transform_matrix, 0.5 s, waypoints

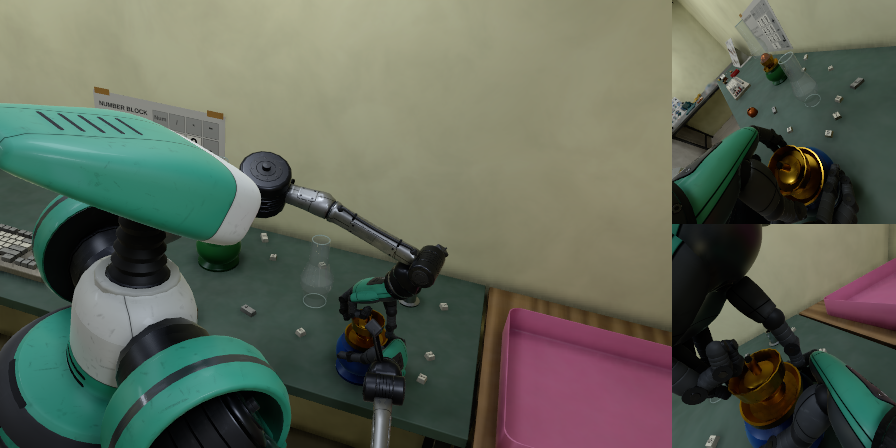R 521 74 63, 1 86 -51, 100 -1 0, 96, tips 16 -20 118, 22 98 127, 5 101 127, -12 101 123, -28 99 105. L 513 74 128, 1 -1 -100, 36 -93 1, 81, tips 15 1 124, 24 -94 126, 6 -94 126, -10 -40 66, -21 -39 59. Base. Camera -111 -606 868, 52 70 -49, 83 -55 11
right matrix: 0.005 1.000 0.014 0.521 0.507 -0.015 0.862 0.074 0.862 0.003 -0.507 0.063; gripper: 0.096; thumb: 0.016 -0.020 0.118; index: 0.022 0.098 0.127; middle: 0.005 0.101 0.127; ring: -0.012 0.101 0.123; little: -0.028 0.099 0.105
left matrix: 0.932 0.362 0.013 0.513 0.362 -0.932 -0.008 0.074 0.010 0.012 -1.000 0.128; gripper: 0.081; thumb: 0.015 0.001 0.124; index: 0.024 -0.094 0.126; middle: 0.006 -0.094 0.126; ring: -0.010 -0.040 0.066; little: -0.021 -0.039 0.059
base: 0.000 0.000 0.000

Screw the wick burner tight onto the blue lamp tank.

right matrix: 0.010 1.000 0.011 0.522 0.509 -0.015 0.861 0.075 0.861 -0.003 -0.509 0.059; gripper: 0.090; thumb: 0.015 -0.007 0.122; index: 0.019 0.082 0.128; middle: 0.005 0.094 0.127; ring: -0.011 0.099 0.123; little: -0.028 0.099 0.104
left matrix: 0.952 0.307 -0.004 0.513 0.307 -0.952 -0.002 0.074 -0.005 0.001 -1.000 0.128; gripper: 0.048; thumb: 0.015 -0.016 0.124; index: 0.024 -0.091 0.126; middle: 0.006 -0.078 0.126; little: -0.022 -0.039 0.060
